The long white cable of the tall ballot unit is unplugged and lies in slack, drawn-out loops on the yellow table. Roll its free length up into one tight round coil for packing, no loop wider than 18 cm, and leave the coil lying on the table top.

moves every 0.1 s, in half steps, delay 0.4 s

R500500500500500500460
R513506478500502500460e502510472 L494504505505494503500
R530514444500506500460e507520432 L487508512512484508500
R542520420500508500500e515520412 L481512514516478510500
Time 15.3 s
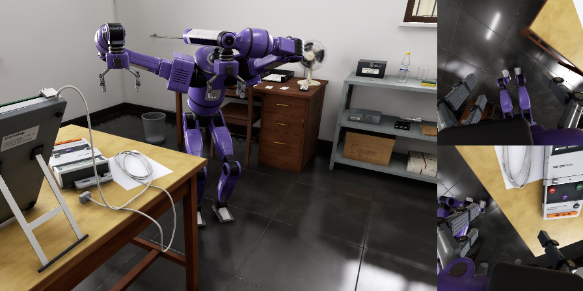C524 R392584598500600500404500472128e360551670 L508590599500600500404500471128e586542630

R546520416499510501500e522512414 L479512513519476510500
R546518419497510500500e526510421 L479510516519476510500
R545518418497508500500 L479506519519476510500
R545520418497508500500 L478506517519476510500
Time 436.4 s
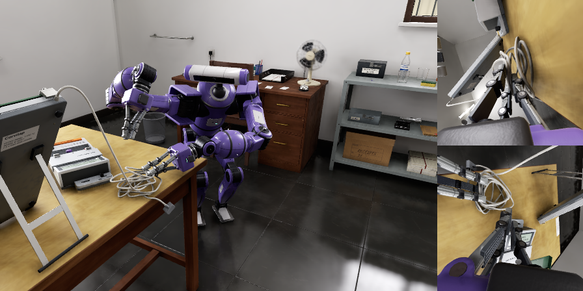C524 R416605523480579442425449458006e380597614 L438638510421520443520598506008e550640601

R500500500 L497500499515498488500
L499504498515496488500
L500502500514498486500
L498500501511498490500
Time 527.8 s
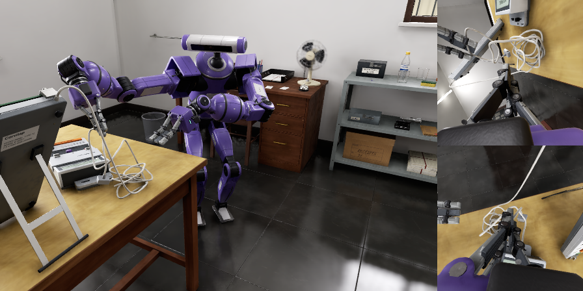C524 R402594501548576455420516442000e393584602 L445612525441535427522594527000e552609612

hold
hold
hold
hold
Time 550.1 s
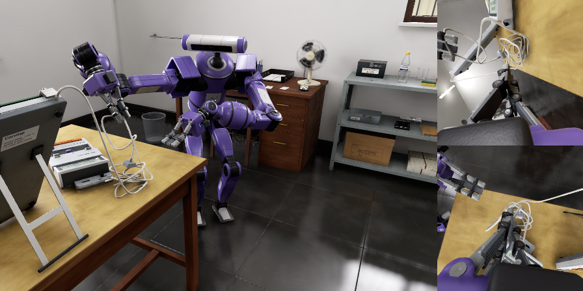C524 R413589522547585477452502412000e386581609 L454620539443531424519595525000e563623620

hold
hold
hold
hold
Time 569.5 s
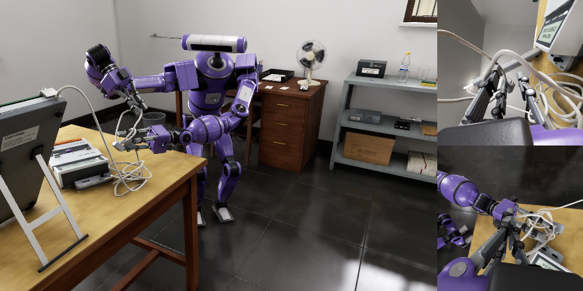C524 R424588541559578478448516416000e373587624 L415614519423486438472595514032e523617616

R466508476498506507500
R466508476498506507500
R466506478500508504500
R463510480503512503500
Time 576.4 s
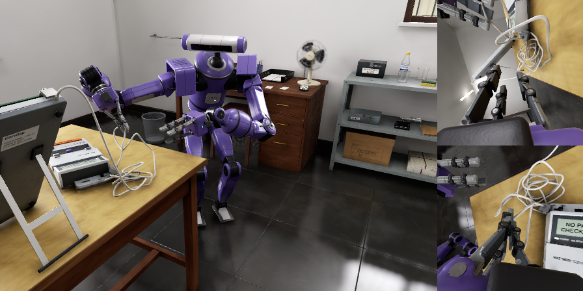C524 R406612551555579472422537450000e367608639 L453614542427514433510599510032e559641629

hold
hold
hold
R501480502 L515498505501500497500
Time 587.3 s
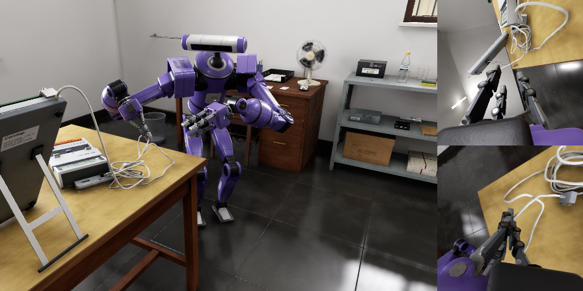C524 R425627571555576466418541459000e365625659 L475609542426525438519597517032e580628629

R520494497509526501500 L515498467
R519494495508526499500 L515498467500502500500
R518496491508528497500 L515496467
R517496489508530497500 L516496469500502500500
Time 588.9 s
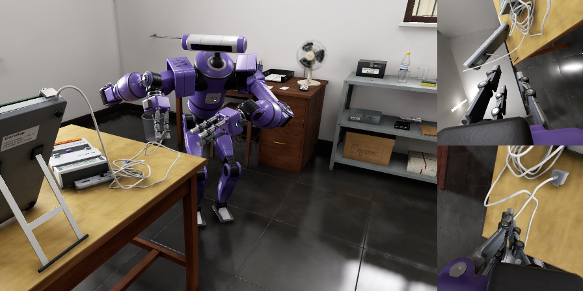C524 R441624564519585451422544545000e364601641 L486607520422524442519597515032e578618623

R507502485502530495500
R508502486502530495500
R508500486502530495500
R508500486502528495500e528384490
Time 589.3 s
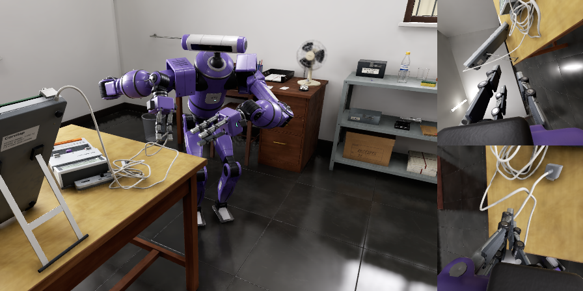C524 R443624561510586450436544563000e366591635 L486607520422524442519597515032e578618623

R506500487502526495500
R506500493501518497500
hold
hold
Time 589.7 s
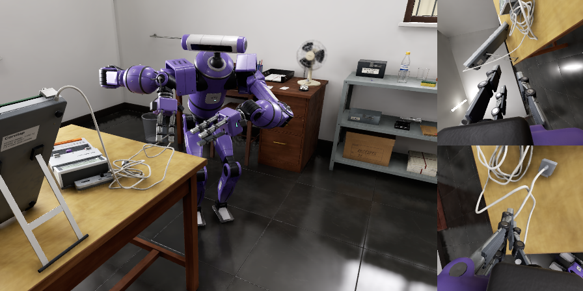C524 R444624558501586450452545575000e370576631 L486607520422524442519597515032e578619623

R499500498
hold
hold
R496488501502496499500
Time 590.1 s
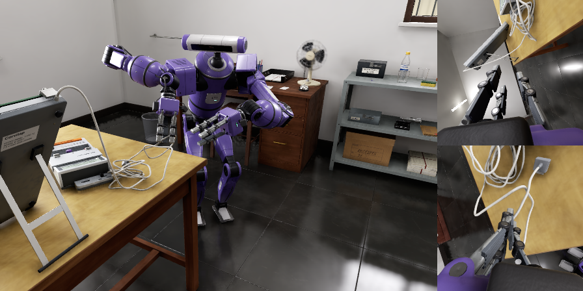C524 R445624557496587451464545582000e378552631 L486607520422524442519597515032e578619623

R490472502503490497500e460612496
R488464502505488496500e461630493
R484466502506488498500e480588497
R486462503504486499500e492550501
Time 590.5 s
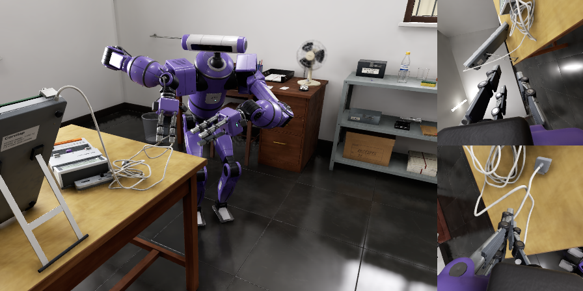C524 R445624557496587451463544582000e377553631 L486607520422524442519597515032e578619623

R487460505504486499500
R484464504506486498500
R485466501506482498500e496512506
R484470502506478500500e496510506
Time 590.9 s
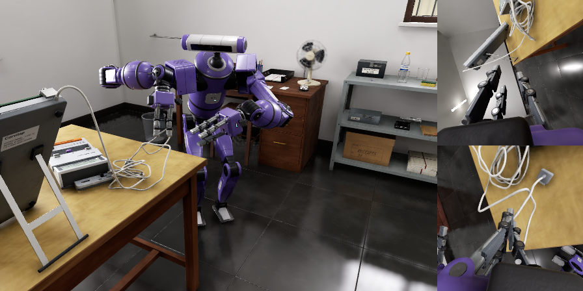C524 R443617557502588453458543580000e371576630 L486607520422525442519597515032e578619623

R480472503508472499500e496512501
R479474501510468498500
R477476502511466500500
R478478504511464500500
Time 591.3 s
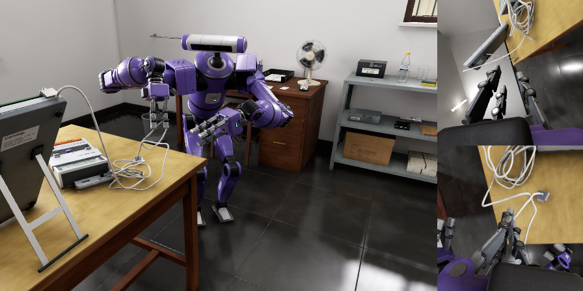C524 R439608558511590458447541574000e369582631 L486607520422524442519597515032e578618623

R478478504511464500500
R478480504511464500500
R478482504511464502500
R480484503510464503500
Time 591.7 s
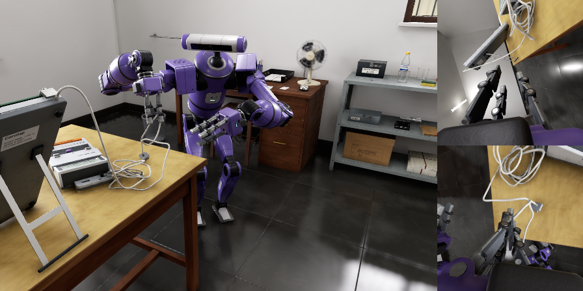C524 R434603558520593469430536562000e369584631 L486607520422524442519597515032e577618623

R482490502508464504500
R484494502508466505500
R485498501508466505500
R487498500508466505500
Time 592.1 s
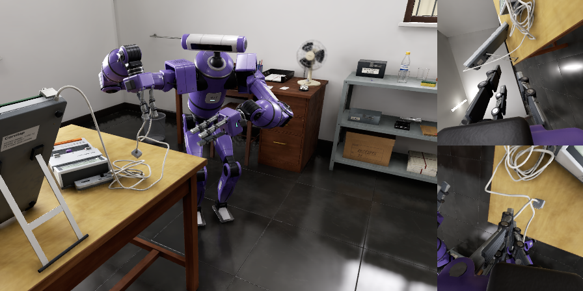C524 R430599559527595483415532543000e370581630 L486607520422524442519597515032e577618623

R486498503508466505500
R484496504507464506500e526406514
R484496502506464504500
R485496499506466504500
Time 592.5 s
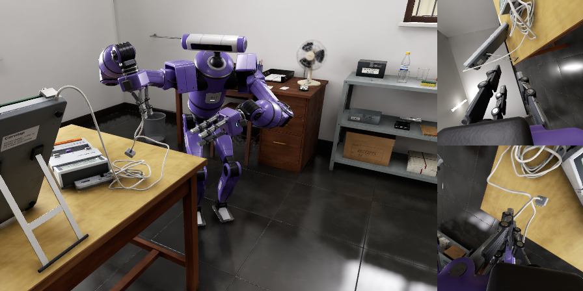C524 R426598559527596495407527524000e371572629 L486607520422524442519597515032e577618623

R485496499506466504500
R492498501505478502500
R498498501503492501500
hold
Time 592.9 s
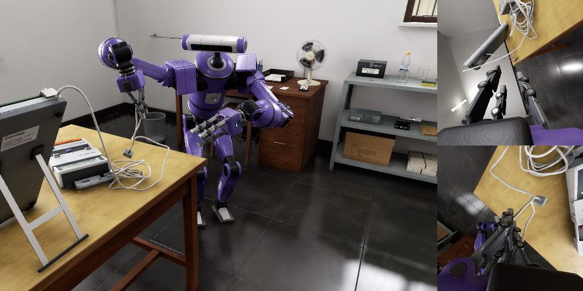C524 R423597560522597509403523496000e377553632 L486607520422524442519597515032e578619623

hold
hold
hold
hold
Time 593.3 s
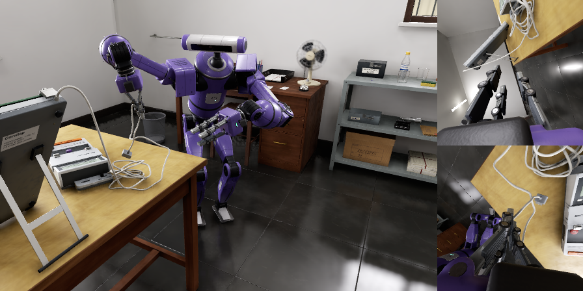C524 R421597560519597515404522484000e382545630 L486607520422524442519597515032e578619623

hold
hold
hold
hold
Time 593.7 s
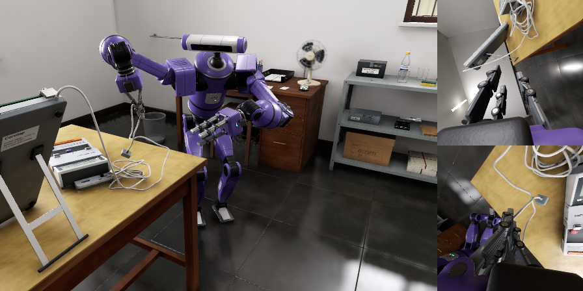C524 R421597560519597515404521484000e382545630 L486607520422524442519597515032e578619623

hold
hold
hold
hold
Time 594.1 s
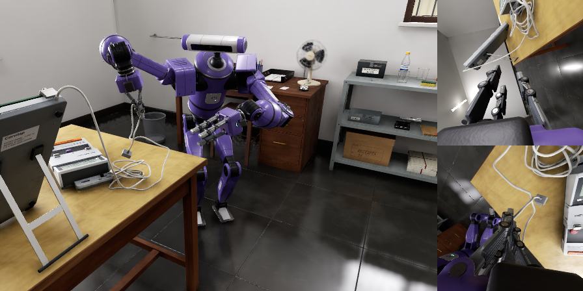C524 R421597560519597515404521484000e382545630 L486607520422524442519597515032e578619623

hold
hold
R498516501
R497530499
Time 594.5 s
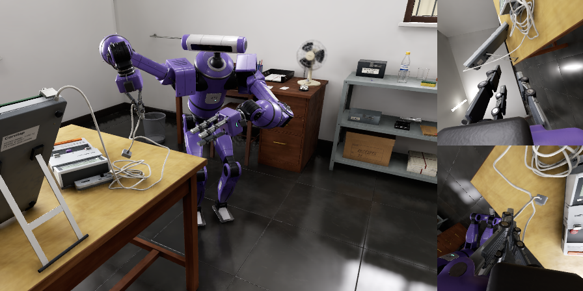C524 R421597560519597515404521484000e382545630 L486607520422524442519597515032e578619623

R495534498
R496534500
R496534500
R497532497
R496532495
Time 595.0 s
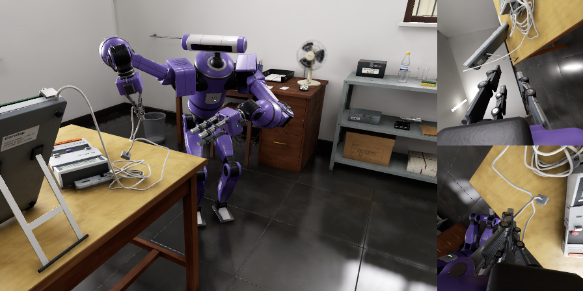C524 R421600560519597515404521484000e381547630 L486607520422524442519597515032e578619623

R493534494
R493534492
R493534492
R495532491
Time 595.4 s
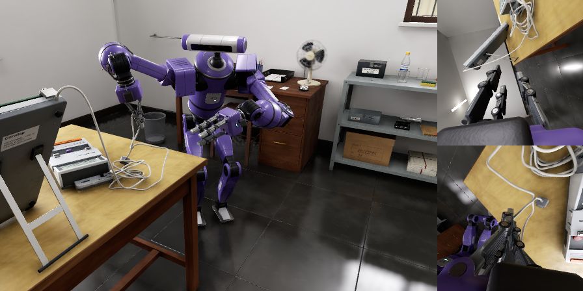C524 R420607560519597515404521484000e380550630 L486607520422524442519597515032e578619623

R495532491
R495532493
R493532494
R493532494
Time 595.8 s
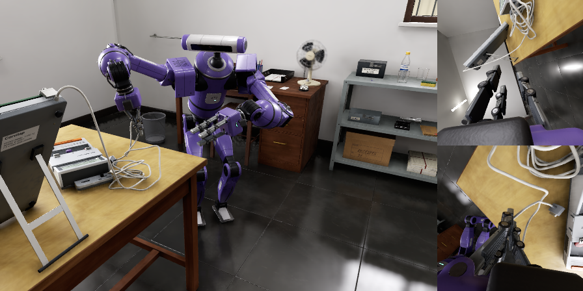C524 R418615558519597515404521484000e380551629 L486607520422524442519597515032e578619623

R493530494
R496518495
hold
hold
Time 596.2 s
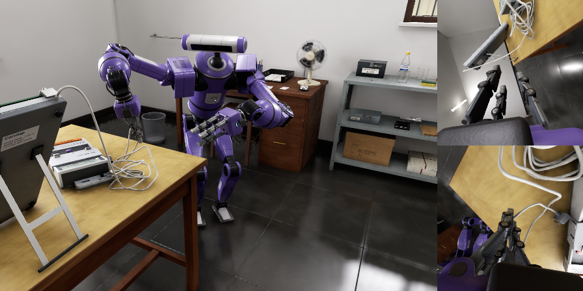C524 R417622556519597515404521484000e382551627 L486607520422524442519597515032e578619623

hold
R504482500499504498500
R507462502499508498500
R508454504497510499500
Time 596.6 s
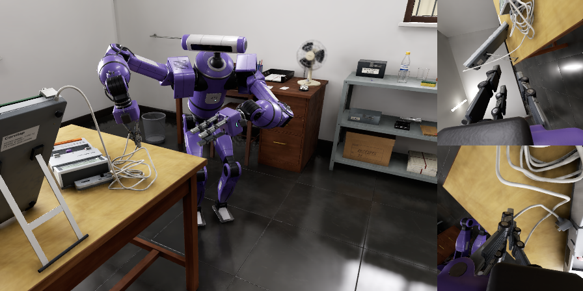C524 R416626555519597515404521484000e382551626 L486607520422524442519597515032e578619623

R508456504497510499500
R507456502499510496500
R507456502499510496500e493500509
R509458501499512496500e494500507
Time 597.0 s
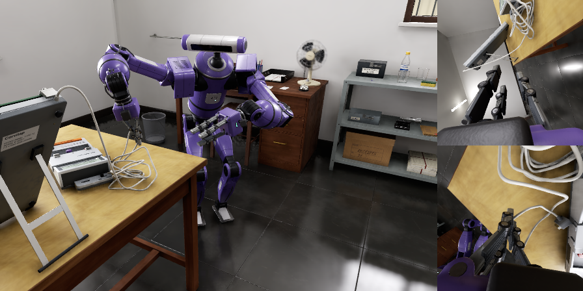C524 R417622556520597514403522487000e381551627 L486607520422524442519597515032e578619623

R511460500499516496500
R511466496499520496500
R514470493497524497500
R517474489494528496500
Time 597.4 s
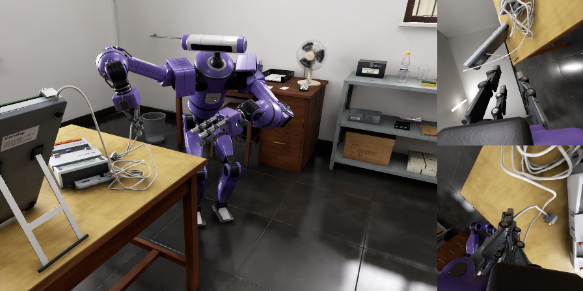C524 R419612556523597510403524494000e378553630 L486607520422524442519597515032e578619623

R517476489494528496500
R517476487496530495500
R519476487496530495500
R519478487494530496500
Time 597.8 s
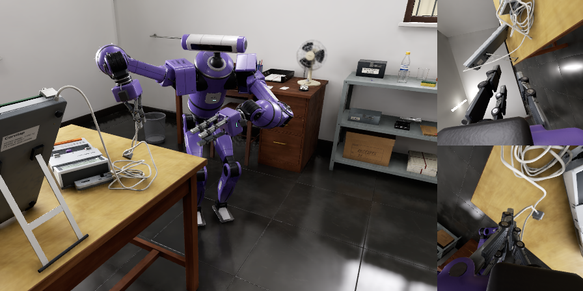C524 R422605555527596504404526508000e376556631 L486607520422524442519597515032e578618623

R517480487494530496500
R513486484494528496500
R515490482495528498500
R514492480494528500500
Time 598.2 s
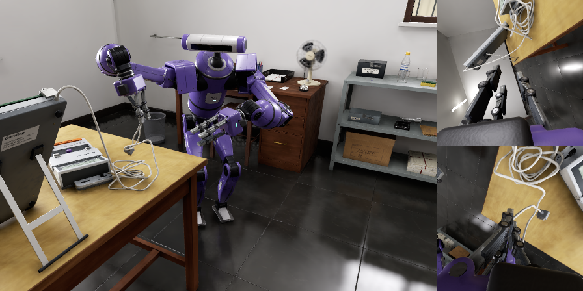C524 R425599552530595494409530529000e374562631 L486607520422524442519597515032e578618623

R512494481494528500500
R512496481495528498500
R510496481495528498500
R512496481494528500500
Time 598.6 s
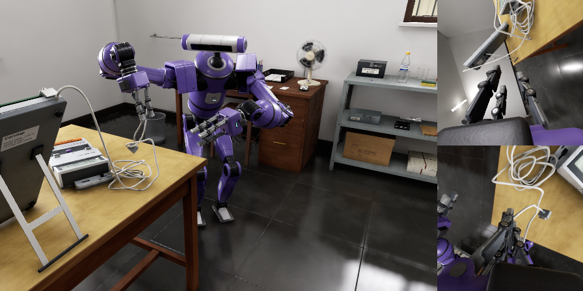C524 R429596549530594483418534547000e373564630 L486607520422524442519597515032e578618623

R512496481494526500500
R507496489496516500500
hold
hold
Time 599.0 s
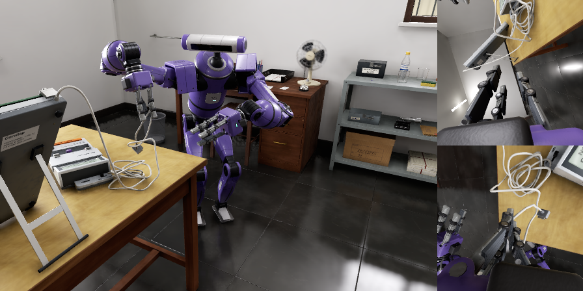C524 R431595545525593473431537562000e374560631 L486607520422524442519597515032e578618623

R502500499
R502500499500500500500
hold
hold
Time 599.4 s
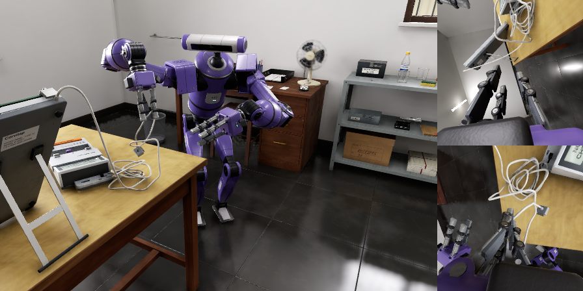C524 R433595542521592468439538569000e375556632 L486607520422524442519597515032e578618623

hold
hold
hold
hold
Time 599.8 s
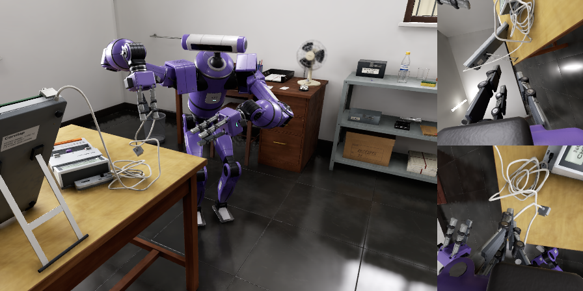C524 R433595542521592468439538569000e376555632 L486607520422524442519597515032e578618623

hold
hold
hold
hold
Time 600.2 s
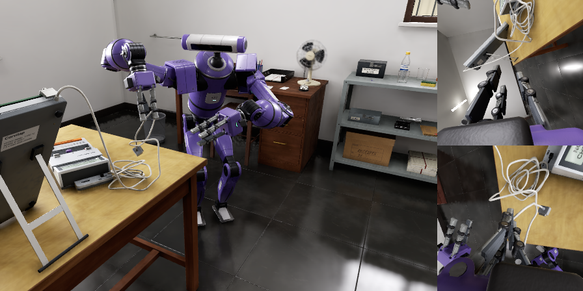C524 R433595542521592468439538569000e376555632 L486607520422524442519597515032e578618623

hold
hold
hold
hold
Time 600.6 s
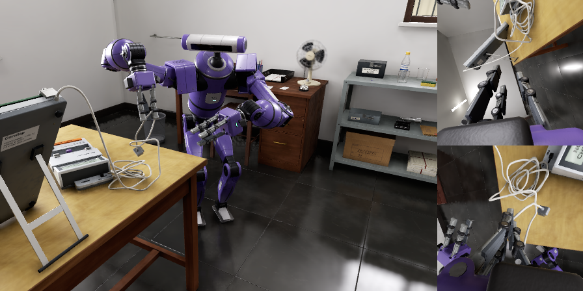C524 R433595542521592468439538569000e376555632 L486607520422524442519597515032e578618623

hold
hold
L495500517489502493512
L492500535476504487500
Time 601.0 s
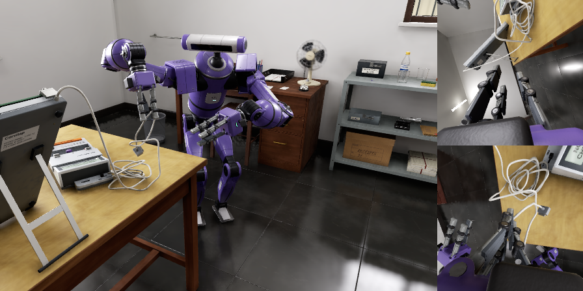C524 R433595542521592468439538569000e376555632 L486607520422524442519597515032e578618623

L490502542472504487500
L492502541472504487500
L489500540474504486500
L489500540474504486500
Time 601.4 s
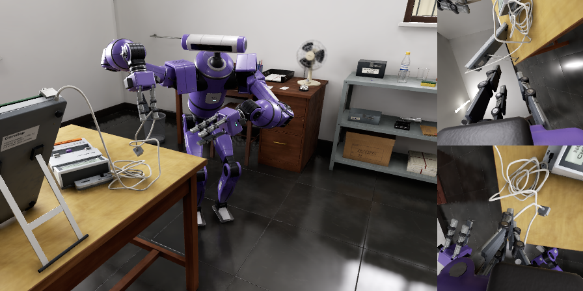C524 R433595542521592468439538569000e376555632 L485607523423524441523597509032e578619624

L490500542474506488500
L490502542474506486500e521512516
L491502540472504487500e519510517
L489502540472504487500
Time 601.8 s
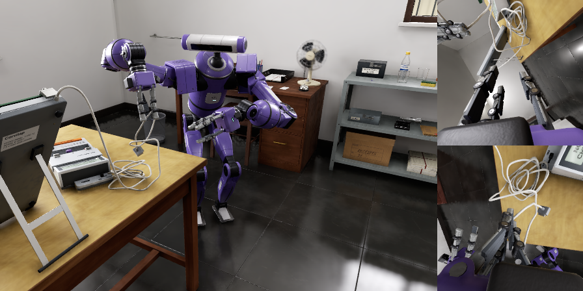C524 R433595542521592468439538569000e376555632 L483607532423519439533594488044e583622628

L487500541472504487500
L485504540474504486500
L479504535474502486500
L474506533471500485500
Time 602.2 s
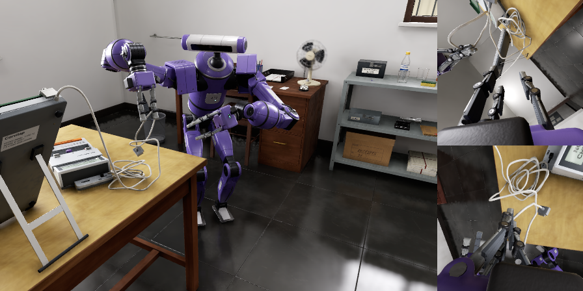C524 R433595542521592468439539569000e376556632 L481608541423514438542585468044e587625632

L469506533471500485500
L467506533471500485500e480532509
L467508533471498485500e476534511
L467508533471498485500e468546516
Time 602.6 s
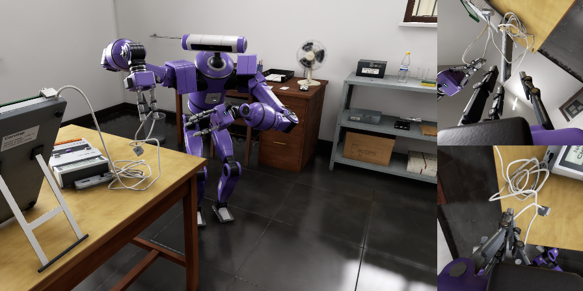C524 R433595542521592468439538569000e376555632 L477608548423510437549574453044e588631635

L467506533469498486500e461552521
L467506531469498486500e458552524
L467508531471498485500e457550527
L467508533471498485500e457548529
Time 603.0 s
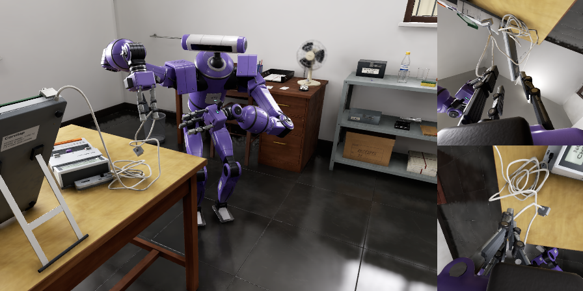C524 R433595542521592468439538569000e376555632 L470610556425504434558552438044e583638638

L467508533471500485500e458546530
L469508531471500485500e451548535
L468506524474498488500e444548538
L468504518477498489500e442540534
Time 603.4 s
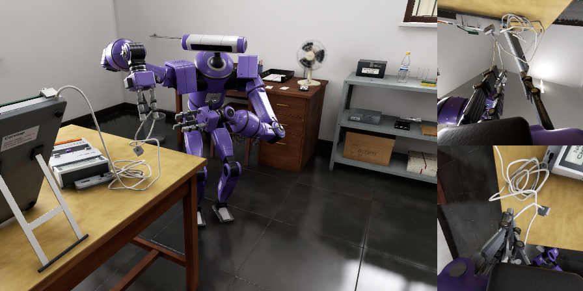C524 R433595542521592468439538569000e376555632 L462611563426498433564530429044e574649643

L466502506485500493500e449524519
L468500493490500495500e455512504
L467498480e454506496
L467496474e450502493
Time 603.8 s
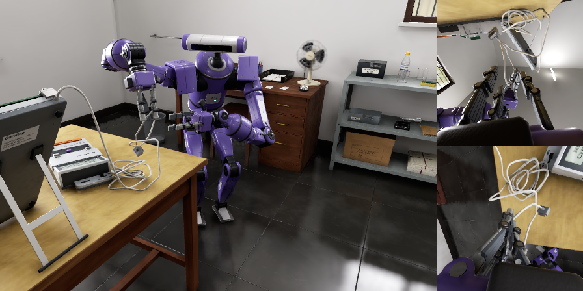C524 R433595542521592468439538569000e376555632 L455613569426492433566508426044e563659650

L469494473e449500493
L472496476e452498496
L484498485
L494500496
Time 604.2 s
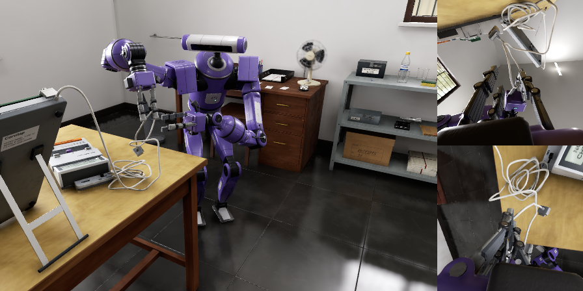C524 R433595542521592468439538569000e376555632 L448612567426490434567500425044e552663652

hold
L500500500
L497500499500500500486
L490498491e478500499
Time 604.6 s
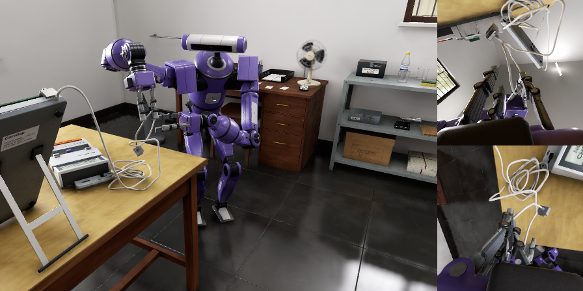C524 R433595542521592468439538569000e376555632 L443612563426490434566500425044e543663650

L480496482e461500499
L475496477e453498500
L475496477e455496499
L475496479
L475498479
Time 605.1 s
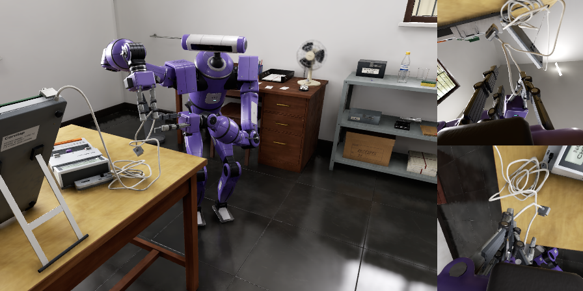C524 R433595542521592468439538569000e376555632 L442612562426490434566500425044e541663650

L475498479
L478498480
L487496488
hold
